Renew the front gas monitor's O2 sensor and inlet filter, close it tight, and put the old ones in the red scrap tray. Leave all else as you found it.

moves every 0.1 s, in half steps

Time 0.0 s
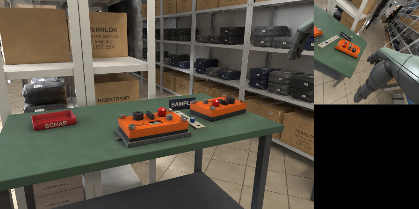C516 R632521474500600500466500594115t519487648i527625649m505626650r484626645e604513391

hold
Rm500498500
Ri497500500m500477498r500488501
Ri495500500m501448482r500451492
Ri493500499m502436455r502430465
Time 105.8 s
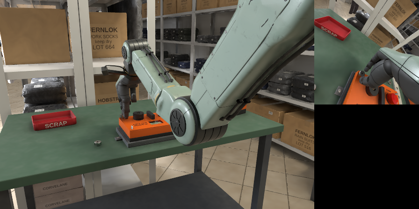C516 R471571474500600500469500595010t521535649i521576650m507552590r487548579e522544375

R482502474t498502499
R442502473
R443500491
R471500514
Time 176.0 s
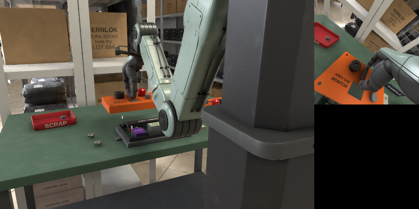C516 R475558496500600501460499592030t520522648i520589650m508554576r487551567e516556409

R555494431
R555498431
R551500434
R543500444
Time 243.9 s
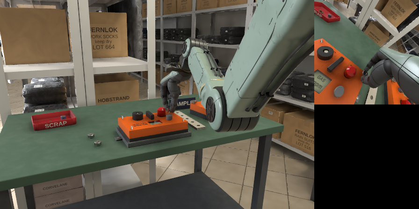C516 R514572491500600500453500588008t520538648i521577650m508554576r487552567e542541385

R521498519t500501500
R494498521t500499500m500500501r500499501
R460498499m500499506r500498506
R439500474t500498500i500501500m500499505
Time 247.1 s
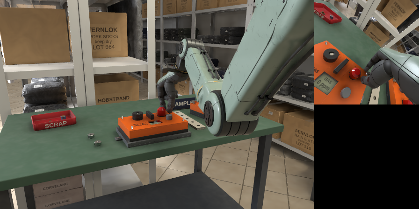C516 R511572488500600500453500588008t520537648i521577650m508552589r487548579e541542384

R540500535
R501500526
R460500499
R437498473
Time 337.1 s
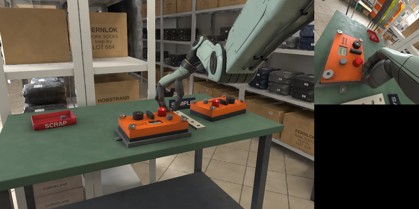C516 R513572491500600500401500512014t519537648i531569651m508573650r487548579e547518406

Rt501514497i499496498m500492497r500500498
Rt502520494i498493496m499490496r500500496
Rt502518495i498492497
Rm499490496r500500496
Rr500500497
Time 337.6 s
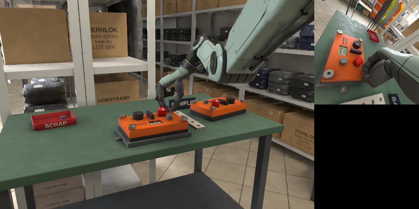C516 R513572491500600500401500512011t520540648i531569650m508572650r487548575e547518406

Rr500500497
Rt501516495r500501497
R500500500500516500500
R500500500500538500500r500501497
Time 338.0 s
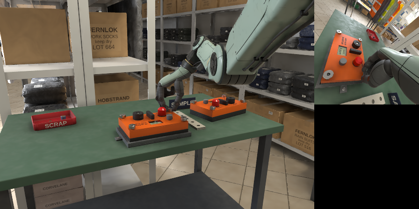C516 R513572491500600500402500517011t520540648i531569650m508571650r487549571e547520405

R499500497500548500500t501517494i498491496r500501497
R499500497500550500500t503520493i498490496m500490496
R498500499500558500500t504522492i498489496m500488495r500501498
R499500497500568500500t505523492r500502499
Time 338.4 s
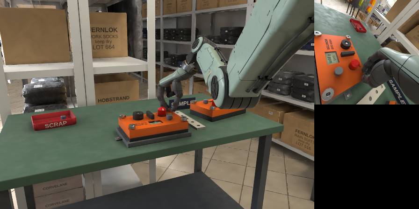C516 R513572491500600500416500555010t518541648i531568649m508571650r487550568e546533394

R499500497500564500500
R499500497500538500500m499487494
hold
R500500500
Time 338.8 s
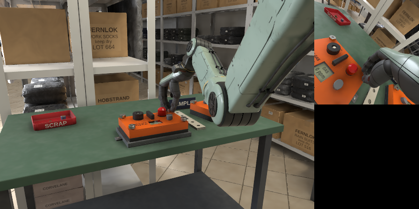C516 R513572490500600500437500578009t517541648i531568649m508572650r487552568e544539388

hold
Rt505516495i498493497m499491496
Rt501505499i499498499m500497499
Rt500499500i500501500m500501500
hold
Ri500501500m500501500
Rt501500500i500501500
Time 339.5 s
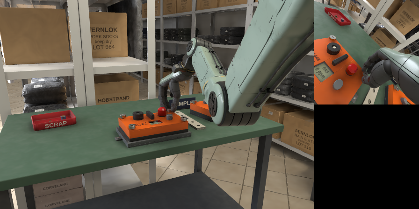C516 R513572490500600500437500577014t517539648i531570650m508574650r487552568e544539388

Rt501497500i500503500m500503500
Rt501493500i500510500m500507499r500498504
Rt502493500i499511500m500507499r500497507
Rt502496500i499507500m500504500r500497508
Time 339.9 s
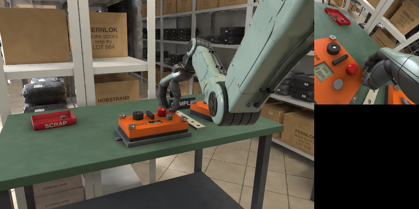C516 R513572490500600500437500577029t518532648i531580650m508580649r487549573e544539388

R500500500500508500500t501500500i500501500r500499507
R498500499500534500500m500499500r500500505
R498500499500558500500r500500503
R498498499501558498500
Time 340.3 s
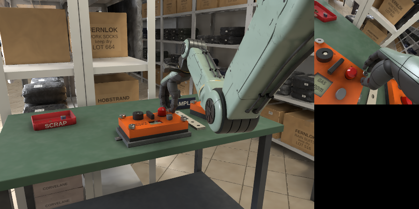C516 R512572490499600499462500593028t519533648i531579650m508580650r487549579e541542384

R498498499501532498500
R500500500
hold
Rt500501500i500498500m500498500
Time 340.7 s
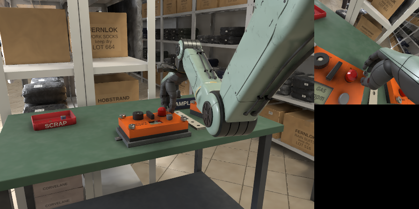C516 R512572490500600500471500596027t519533648i531579650m508580650r487549579e539543383

Rt500503500i500496500m500495500
hold
Rt500503500i500496500m500495500
Rt500503500i500496500m500495500
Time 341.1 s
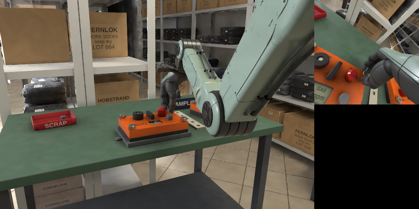C516 R512572490500600500470500596019t519536648i531574650m508575650r487549579e539543383

Ri500496500m501500500
Rt500503500i500496500m500501499
Rt500503500i500496500
Rt500503500i499498500
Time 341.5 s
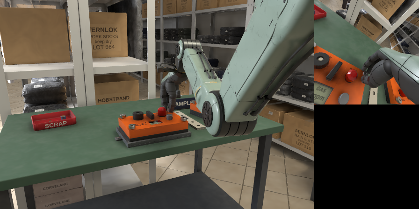C516 R512572490500600500470500596015t519539648i531571650m508575649r487549579e539543383

Rt500501500m500499500
Rt501508498i499496498m500496499r500500498
Rt502514495i499492497m500493497r500500496
Rt502517495i498491497m500492497
Rt501515495r500500497
Rr500500497
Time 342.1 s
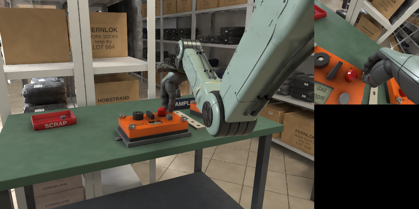C516 R512572490500600500470500595011t520541648i531569650m508574649r487549575e539543383

Rm499492497r500500497
Rr500501497
R502500501500512500500r500501497
R500500500500538500500t502517494i499491497m500491497r500501497
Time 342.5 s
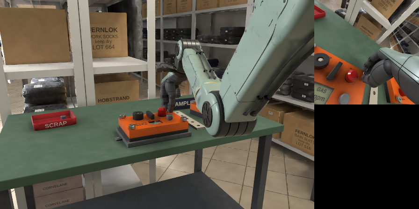C516 R512572490500600500474500597011t519541648i530569650m508574649r487549571e539543382

R500500500500560500500t502520493i498490496m500490496r500501497
R500500500501556498500t502515496i499493498m500492497
R500500500501528498500m499491497r500501498
Rt505514495r500501499
